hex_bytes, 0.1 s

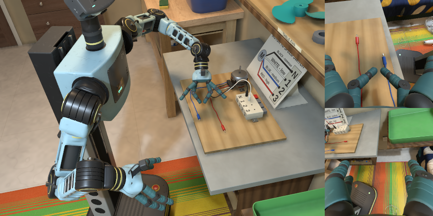R -69 730 506, 71 64 31, 24 19 -95, 112, tips 19 -66 131, 19 66 131, -19 66 131, -19 -66 131. L 106 853 1005, -2 74 -67, -100 -1 2, 112, tips 19 92 115, 19 -92 115, -19 -11 131, -19 11 131. Base. Camera 947, -5 66 75, 100 8 0

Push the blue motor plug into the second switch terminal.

8008008008008008000008008008008008008008008008008008008007D98398158478C67D3000800800800800800800800800800800800800800800800
